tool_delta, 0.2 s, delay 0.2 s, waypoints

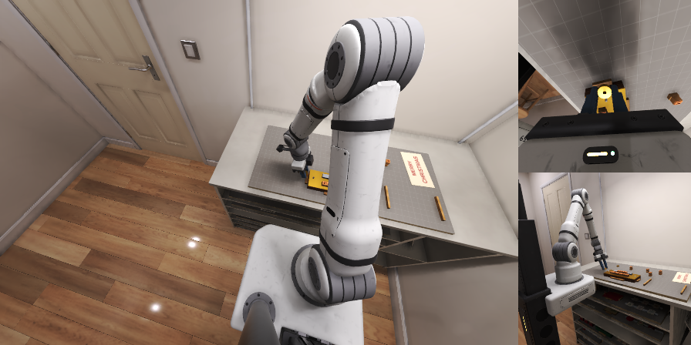R 207 660 418, 34 94 -9, 40 -6 91, 24. Base. Camera 1574, 0 84 54, 100 0 0

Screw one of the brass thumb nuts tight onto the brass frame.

R473496489499523449477
